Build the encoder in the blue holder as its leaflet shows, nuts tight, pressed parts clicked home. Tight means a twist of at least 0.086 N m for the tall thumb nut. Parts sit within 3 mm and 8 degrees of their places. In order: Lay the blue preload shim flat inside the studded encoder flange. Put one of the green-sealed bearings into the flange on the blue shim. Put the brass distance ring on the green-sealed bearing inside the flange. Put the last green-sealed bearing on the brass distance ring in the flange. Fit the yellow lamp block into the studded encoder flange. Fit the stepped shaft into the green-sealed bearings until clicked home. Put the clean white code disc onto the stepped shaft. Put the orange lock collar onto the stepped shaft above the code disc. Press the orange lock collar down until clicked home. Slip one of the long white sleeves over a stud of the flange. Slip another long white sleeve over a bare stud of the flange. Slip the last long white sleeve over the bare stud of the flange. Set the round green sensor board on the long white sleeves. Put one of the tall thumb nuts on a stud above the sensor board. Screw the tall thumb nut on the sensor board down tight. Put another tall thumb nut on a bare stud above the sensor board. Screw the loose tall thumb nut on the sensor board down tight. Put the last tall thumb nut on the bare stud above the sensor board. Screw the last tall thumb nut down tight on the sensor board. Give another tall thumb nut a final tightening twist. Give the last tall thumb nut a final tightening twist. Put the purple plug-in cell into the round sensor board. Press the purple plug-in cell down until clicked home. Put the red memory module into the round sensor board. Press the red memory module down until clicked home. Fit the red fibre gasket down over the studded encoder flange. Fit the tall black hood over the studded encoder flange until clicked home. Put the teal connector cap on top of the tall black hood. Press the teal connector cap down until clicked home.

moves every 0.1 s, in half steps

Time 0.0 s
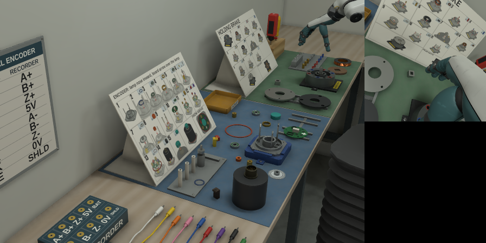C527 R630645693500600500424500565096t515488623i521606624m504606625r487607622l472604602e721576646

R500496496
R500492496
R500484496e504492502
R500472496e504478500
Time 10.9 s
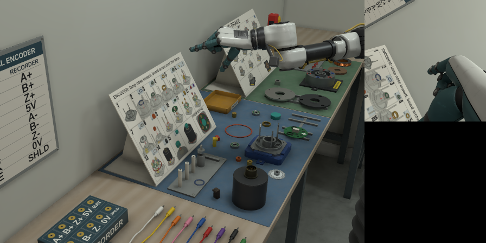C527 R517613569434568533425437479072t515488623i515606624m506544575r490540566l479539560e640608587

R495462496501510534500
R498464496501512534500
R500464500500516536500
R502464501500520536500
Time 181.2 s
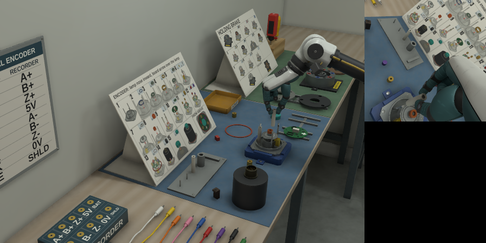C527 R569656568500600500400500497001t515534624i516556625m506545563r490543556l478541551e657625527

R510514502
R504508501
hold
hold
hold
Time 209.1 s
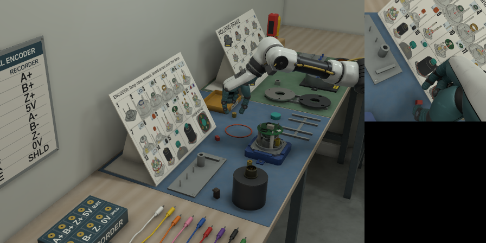C527 R540663583499600498400499496017t515524624i515570625m506543574r490540566l479539559e642632579

B483457549
B484458548
B484459547
B484459546
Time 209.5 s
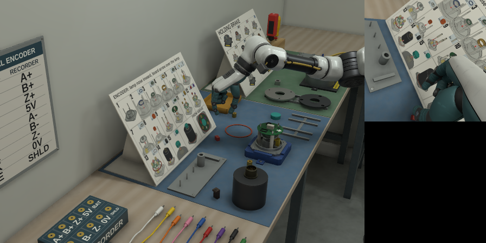C527 R530663582499600498402499480017t515524624i515570625m506543574r490540566l479539559e634632593

B484460545
B485462543
B485464542
B486466539
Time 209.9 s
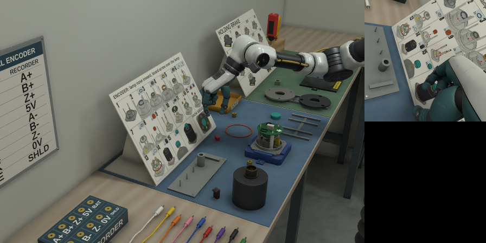C527 R523663580500600498405499467017t515524624i515570625m506543574r490540566l479539559e624632604

B487467538
B488469536
B488472532
B489474529
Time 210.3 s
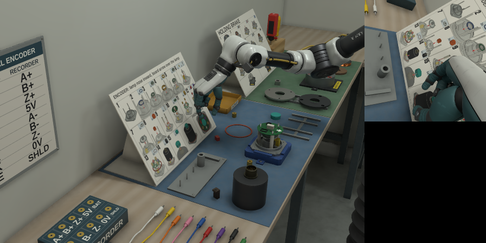C527 R517663578500600498409499458017t515524624i515570625m506543574r490540566l479539559e615632613

B490476527
B491479524
B492482521
B494485518
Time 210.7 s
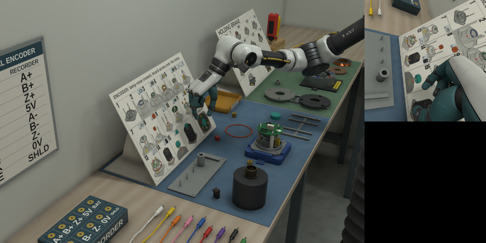C527 R514663576500600498413499452017t515524624i515570625m506543574r490540566l479539559e608632618

B495487515
B496490511
B497493508
hold
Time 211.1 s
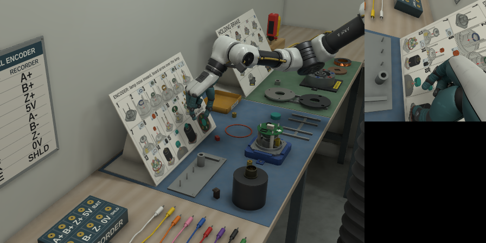C527 R512663575500600498414499449017t515524624i515570625m506543574r490540566l479539559e605632620

hold
hold
hold
hold
